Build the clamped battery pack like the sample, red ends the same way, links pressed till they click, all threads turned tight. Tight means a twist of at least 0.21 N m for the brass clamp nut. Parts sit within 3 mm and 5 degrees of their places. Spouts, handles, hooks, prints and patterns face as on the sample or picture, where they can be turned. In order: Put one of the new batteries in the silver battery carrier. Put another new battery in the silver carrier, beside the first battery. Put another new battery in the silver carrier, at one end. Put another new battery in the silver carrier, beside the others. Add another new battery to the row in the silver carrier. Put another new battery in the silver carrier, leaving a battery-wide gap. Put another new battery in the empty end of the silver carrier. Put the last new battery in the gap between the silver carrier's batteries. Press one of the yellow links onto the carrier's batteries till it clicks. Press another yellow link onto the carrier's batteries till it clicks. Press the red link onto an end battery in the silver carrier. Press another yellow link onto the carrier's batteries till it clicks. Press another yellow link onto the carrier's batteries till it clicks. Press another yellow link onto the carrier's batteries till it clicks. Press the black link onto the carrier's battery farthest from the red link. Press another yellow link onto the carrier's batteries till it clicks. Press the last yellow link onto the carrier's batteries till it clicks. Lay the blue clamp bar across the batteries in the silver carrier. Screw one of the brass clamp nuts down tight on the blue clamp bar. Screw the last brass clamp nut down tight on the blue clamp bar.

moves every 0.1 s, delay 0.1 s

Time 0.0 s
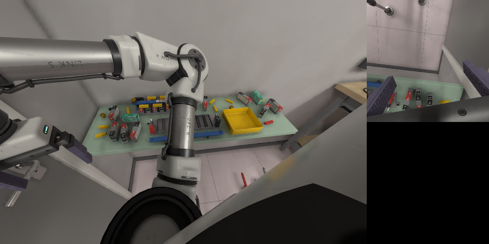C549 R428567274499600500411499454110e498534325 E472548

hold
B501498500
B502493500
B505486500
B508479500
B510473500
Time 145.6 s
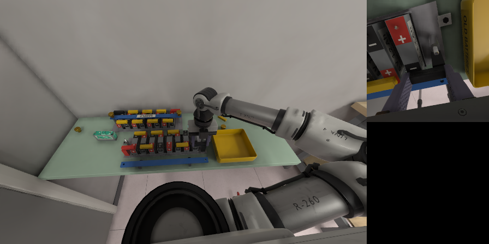C549 R515619322500599487600500504053e578548267 E494548

hold
hold
R500499501500500500510
hold
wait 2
R500499501
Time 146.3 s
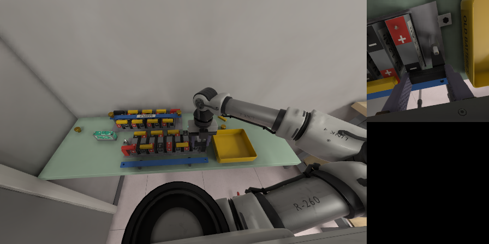C549 R515619322500599487600500504060e578547267 E494548

hold
hold
hold
R500492500
R500485500
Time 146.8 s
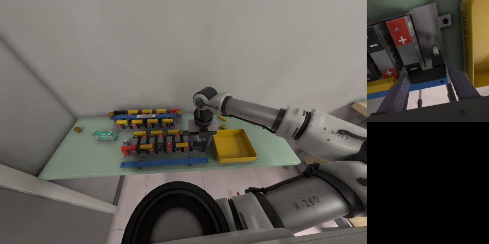C549 R515618323500599487600500504063e578547267 E494548

R501484502500503500500
R504488505500507499500e499497499
R510493512501515498500e502509502
R514497519501523497500e503510504
R517499523501529497500e499501505
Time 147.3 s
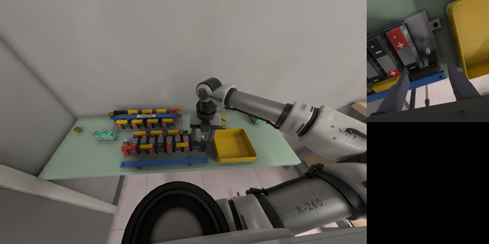C549 R518611326500599488599498487063e577546266 E494548

R518500525502532496471
R519500526502532496500e499501506
R520501526502532496500e501510508
R520501526502533496500e500506508
R519501525502533496500
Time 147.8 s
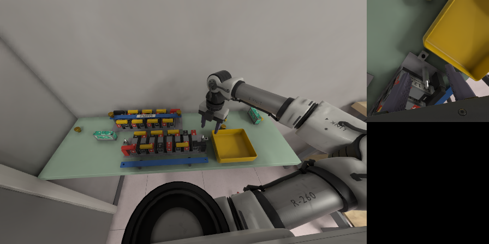C549 R528611340500600491575494434049e577548269 E494548

R519500525502533497500
R520501526502533497500
R520501526502533497500
R519501525503533497500
R519502525503533498500e498506511
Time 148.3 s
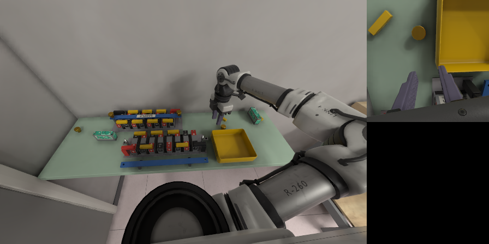C549 R539612353500600494522494403034e575546274 E494548

R519503526502532498500e500515514
R519505526502532498500e499512513
R519507525502533498500
R519509525502533499500
R518512524502531499500
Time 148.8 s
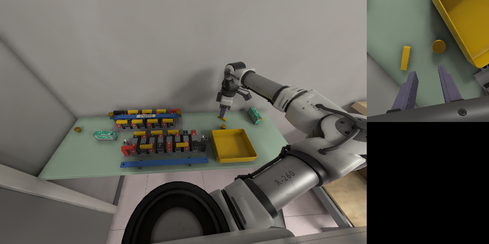C549 R549614367500600497462498408034e574550281 E494548

R515517520502526499500
R512519515502520499500
R507518509501512499500
R503514504
R500507501500501500500
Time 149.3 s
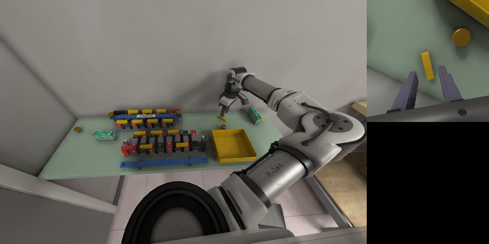C549 R556623375500600500430500428034e572553288 E494548

R500502500
hold
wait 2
R499509500
R499517501500501500500
R499520501
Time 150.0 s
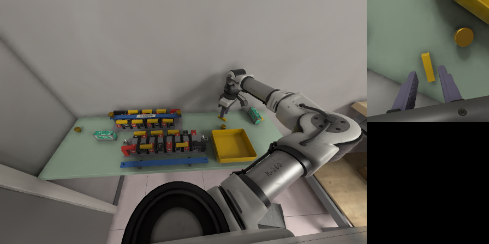C549 R556625376500600500430500428034e572555288 E494548

R500516500
R500509499
hold
hold
R500500500500500500466
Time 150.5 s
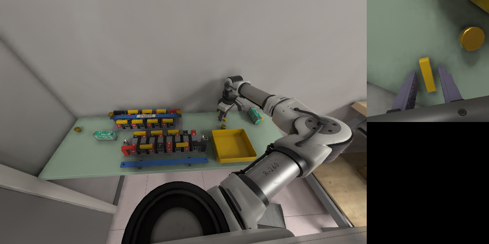C549 R555632376500600500430500429034e572558289 E494548

hold
hold
hold
hold
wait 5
R500491500
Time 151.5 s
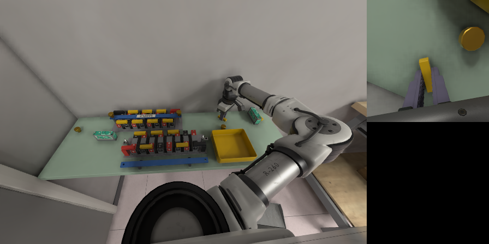C549 R555632376500600500430500429013e572558289 E494548

R498481499500499500500
R492469495500496500500
R483463489500492500500
R471467480500487500500
R462475474500482501500
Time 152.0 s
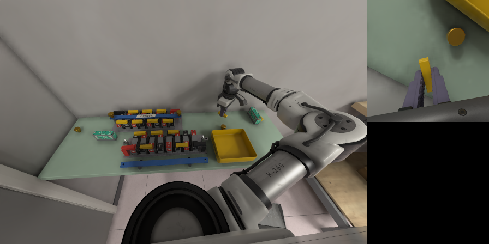C549 R552620373500600500434500425013e572551286 E494548

R457484470500480501500e503490486
R455491469500479501500e503495489
R454497469500478501500
R454499468499478500500
R454500468499479500500
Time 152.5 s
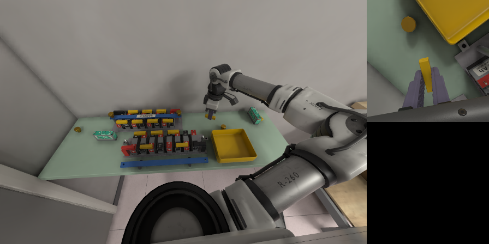C549 R529612358500600501465501406013e573545279 E494548

R455500470500480501500
R461500474500482501500
R468500479499485501500
R479502486499490501500
R489503492500494500500
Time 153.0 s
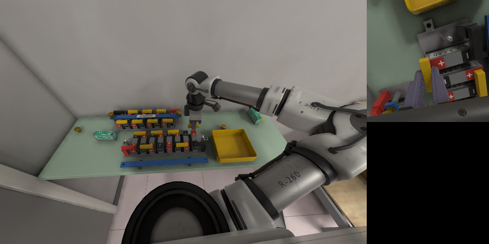C549 R507613343500600500500500400013e571543281 E494548

R496502497
R498501499
hold
hold
hold
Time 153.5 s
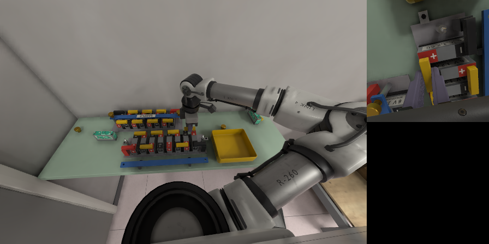C549 R504614341500600500505500400013e571543282 E494548

R500504501500499500500
R500509501e502508503
R500510501501499500500
R500509500
R500511500
R500513500
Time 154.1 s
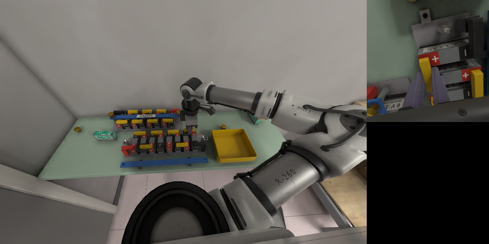C549 R504617341500600501506501400013e572546282 E494548

R500513500
R500516500
R500517500
hold
hold
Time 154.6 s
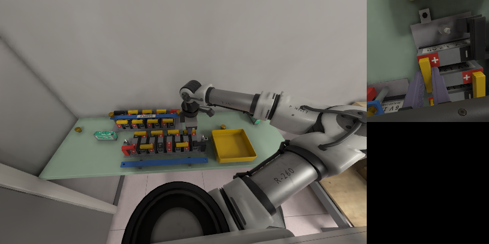C549 R504619342501600502506502400013e572547284 E494548

hold
R501510500
R501506500
R500502500
R500499501
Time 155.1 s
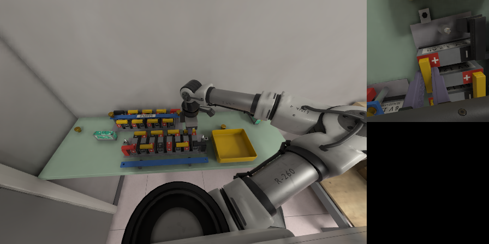C549 R504619341500600502506502400013e572546283 E494548

hold
hold
R500499501499500500510
hold
hold
hold
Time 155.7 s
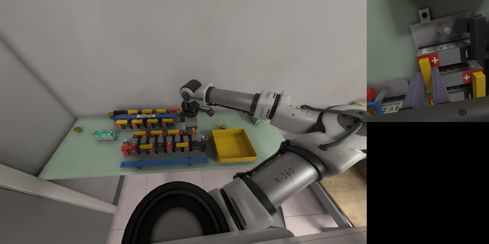C549 R504619341500600501506501400014e571546283 E494548

R501499500500500500500
hold
hold
hold
R500493500
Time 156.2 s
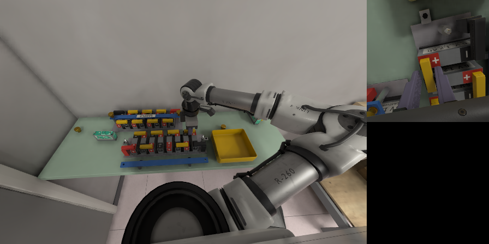C549 R504618341500600501506501400023e572546283 E494548

R500486500
R505485501
R512488504500499500500
R526493509500498500500
R540497514500497500500
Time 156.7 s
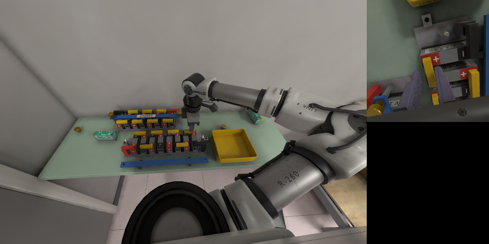C549 R507613342500600501507501400023e572544280 E494548

R550500518500496500500
R556501519500496499540e510513485
R558501520500496499540
R558501520500496499540
R558501520500496499540
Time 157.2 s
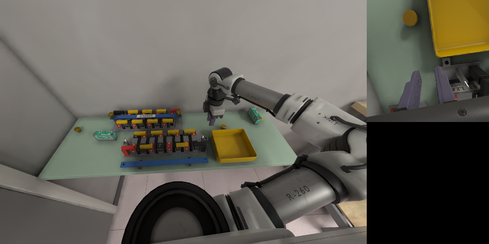C549 R533612351501600501514501401023e577549272 E494548

R558501520500495499537
R558501521500495499500
R558500521500496499500
R557501520500496499500
R557501521501496499500
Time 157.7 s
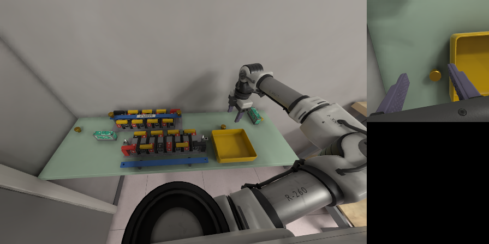C549 R565612362501600500522500402071e578554273 E494548

R558502521501496498500
R557502521500495498500
R556502521500495499500
R554503520500496499500
R546504517501497499500
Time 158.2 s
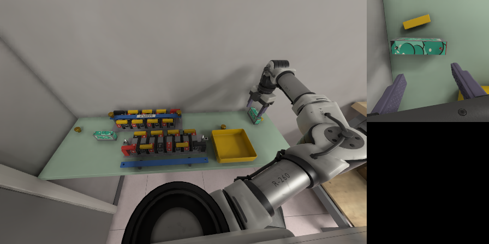C549 R596613372502600501530500405074e575559284 E494548

R535506514501497498500
R522507509
R510508506
R503505503
hold
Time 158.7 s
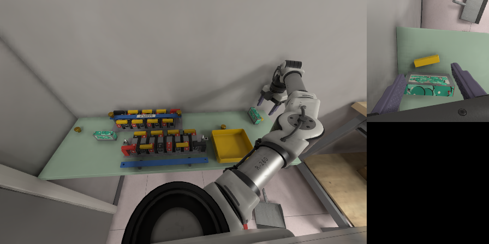C549 R612616378503600501534500406074e568564297 E494548

hold
hold
hold
hold
R500509501500499500500
R499519501
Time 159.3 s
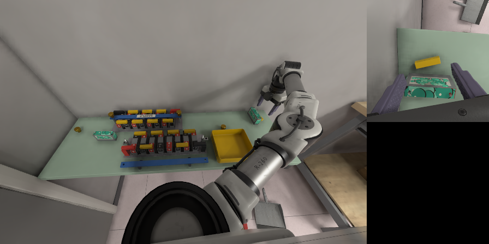C549 R612616378504600502534500406074e568564297 E494548

R499528501
R500531500
R500526500
R500518500
R500509500
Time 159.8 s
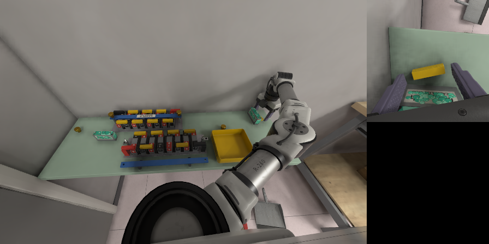C549 R612630378503600501534500406074e569570297 E494548

hold
hold
R500500500500500500460
R500500500500500500460
R500500500500500500460
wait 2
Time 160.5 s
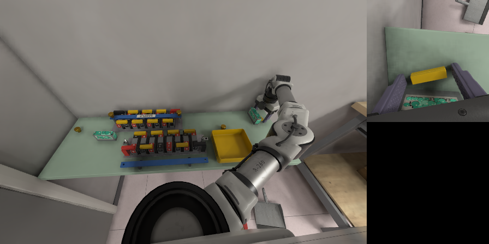C549 R612632378504600502534500406069e569571297 E494548

R500500500500500500460
R500500500500500500490
R500500500500500500490
R500500500500500500490
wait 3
R500492500
R500482500
R500469500
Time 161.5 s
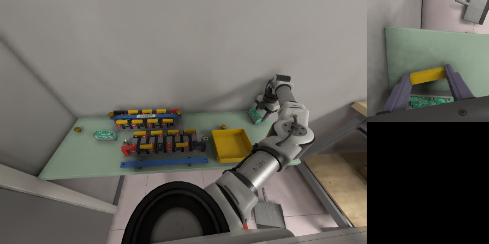C549 R612631378504600501534500406053e569571297 E494548

R500462500
R497466498499499500500
R491476496499498501500
R478486491500494501500
R464492484500490501500
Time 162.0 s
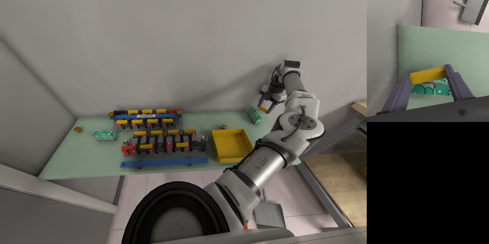C549 R610615377503600501536500407053e569563296 E494548

R453495479500487501500
R447496478500486501500
R445498477500486501500e512495468
R444498476500486501500
R444499477499485501500
